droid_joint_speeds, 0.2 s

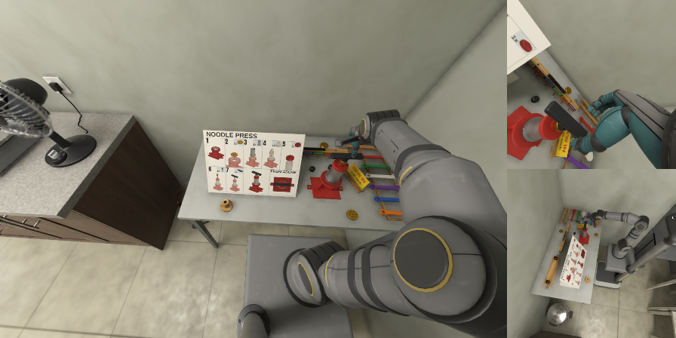R joints -20 -14 -37 120 -27 32 3, 433 -162 306, -1 -26 -97, 98 -17 4, 50, tips 13 8 105, 18 71 106, 4 71 105. Torso joints 575. Base. Head 3 54. Camera 13 162 737, 59 3 -81, 5 -100 0

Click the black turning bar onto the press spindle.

[0.15, -0.56, 0.36, 0.14, -0.25, 0.47, 0.17, 0.37, 0.000, 0.000, 0.000, 0.000, 0.000, 0.000, 0.000, 0.000, 0.000, 0.000, 0.000, 0.000, 0.00, 0.00, 0.00]
